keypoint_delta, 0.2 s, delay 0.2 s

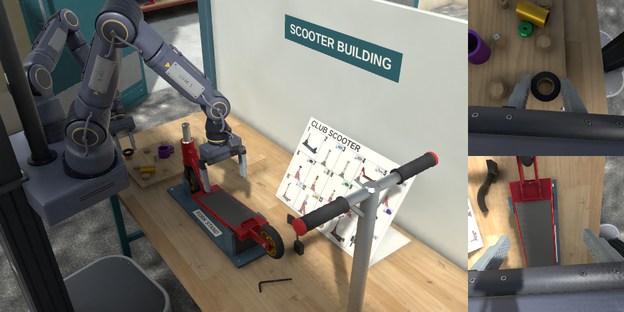R -62 761 1062, 6 99 -10, -84 0 -55, 110. L -468 949 1556, 28 81 -52, -88 0 -48, 44. Base. Camera 1723, -3 54 84, 100 5 0

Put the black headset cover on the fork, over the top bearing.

R500500500504500502497500497 L545438461513498503494498495 B500500500
